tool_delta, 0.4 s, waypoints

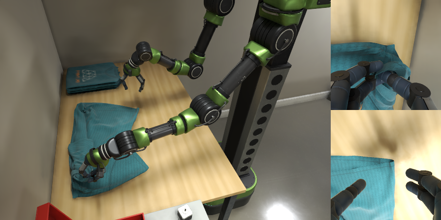R -171 741 1081, 0 100 0, 99 0 -12, 63, tips 0 -41 145, 12 40 147, -12 39 146. L -307 810 546, -49 86 -14, -83 -51 -21, 0, tips 0 -4 142, 12 -12 143, -12 -5 147. Base. Camera 1716, 1 64 77, 100 -1 0

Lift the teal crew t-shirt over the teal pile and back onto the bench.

R500500500500500500501t500499500i500500499m500500500 L502473484500500500500t500476481i500513494m500526485 B526497499
